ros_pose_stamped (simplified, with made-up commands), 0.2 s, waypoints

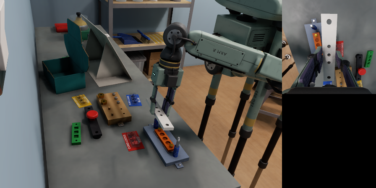R 599 183 165, 12 6 -99, 99 -12 11, 34. Base. Camera 920 764 611, -34 -79 -51, -93 35 7
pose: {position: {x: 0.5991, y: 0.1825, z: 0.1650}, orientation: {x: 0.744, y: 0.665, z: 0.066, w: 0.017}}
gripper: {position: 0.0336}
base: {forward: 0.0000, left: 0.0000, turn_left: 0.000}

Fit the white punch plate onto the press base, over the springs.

pose: {position: {x: 0.5726, y: 0.1854, z: 0.1520}, orientation: {x: 0.713, y: 0.701, z: 0.021, w: 0.003}}
gripper: {position: 0.0241}
base: {forward: -0.0001, left: 0.0000, turn_left: 0.000}
